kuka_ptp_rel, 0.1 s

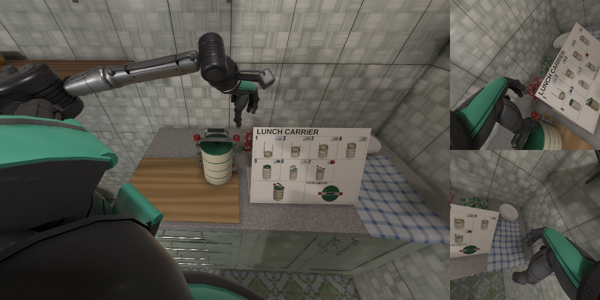R joints 134 43 -123 93 -86 62 -132, 559 -198 1333, 0 0 -100, 100 -2 0, 70, tips 15 4 124, 24 89 125, 6 89 125, -10 40 66, -21 39 59. L joints 95 80 -83 130 61 -73 57, 449 272 1254, 14 2 -99, -99 -7 -14, 61, tips 15 -9 124, 24 -85 125, 6 -85 125, -10 -40 66, -21 -39 60. Torso joints 443. Base. Head 38 42. Camera 67 51 1510, 59 46 -67, 61 -79 0

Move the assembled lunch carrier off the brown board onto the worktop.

R: PTP_REL {A1 -0.03, A2 -0.01, A3 0.00, A4 -0.05, A5 0.01, A6 -0.02, A7 -0.04}
R: GRIP(70.4)
L: PTP_REL {A1 -0.29, A2 0.79, A3 -0.08, A4 1.21, A5 -2.20, A6 -1.51, A7 2.80}
L: GRIP(57.7)
L: SET_thumb({thumb_x 0.0, thumb_y -1.2, thumb_z 0.0})
L: SET_index({index_x 0.0, index_y 1.6, index_z 0.0})
L: SET_middle({middle_x 0.0, middle_y 1.0, middle_z 0.0})
